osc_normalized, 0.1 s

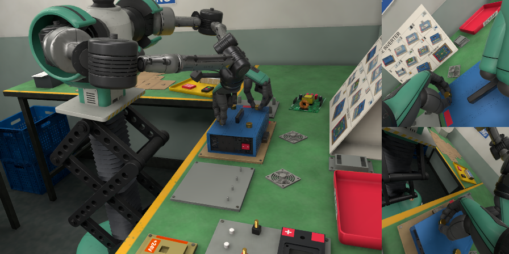R 413 -28 93, 1 -1 -100, -52 86 -1, 9, tips 17 35 124, 23 59 125, 6 58 126, -10 43 56, -22 42 51. L 495 109 91, 0 1 -100, -100 7 0, 9, tips 15 -35 124, 24 -59 125, 6 -60 125, -10 -43 56, -22 -42 51. Base. Camera 670 -931 492, -34 85 -41, 94 34 -8

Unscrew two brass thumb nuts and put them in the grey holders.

[0.000, 0.000, 0.000, -0.001, -0.001, 0.147, 1.00, 0.000, 0.000, 0.000, 0.000, 0.000, 0.000, 0.000, 0.000, 0.000, 0.000, 0.000, 0.000, 0.000, 0.000, 0.000, -0.002, 0.000, 0.003, -0.005, 0.000, 0.146, 1.00, 0.000, 0.000, 0.000, 0.000, 0.000, 0.000, 0.000, 0.000, 0.000, 0.000, 0.000, 0.000, 0.000, 0.000, 0.000, 0.000, 0.000, 0.000]
